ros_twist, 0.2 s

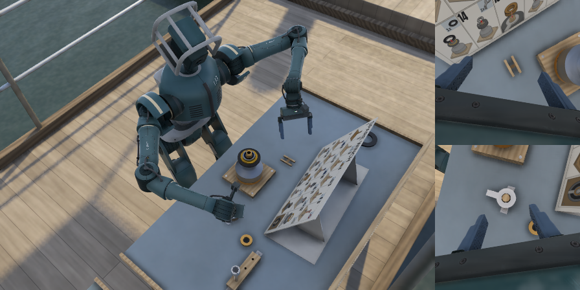R 518 -238 158, -30 40 -87, 81 59 -1, 70. L 448 210 159, 42 -28 -87, -54 -84 1, 110. Base. Camera 1083 -711 1458, -50 39 -78, 67 74 -7

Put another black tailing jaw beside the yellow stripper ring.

right_twist: {linear: {x: 0.000, y: 0.000, z: 0.000}, angular: {x: 0.00, y: 0.00, z: 0.00}}
right_gripper: {position: 0.070}
left_twist: {linear: {x: 0.096, y: 0.204, z: -0.061}, angular: {x: -0.01, y: 0.01, z: 0.26}}
left_gripper: {position: 0.110}
cmd_vel: {linear: {x: 0.000, y: 0.000}, angular: {z: 0.00}}
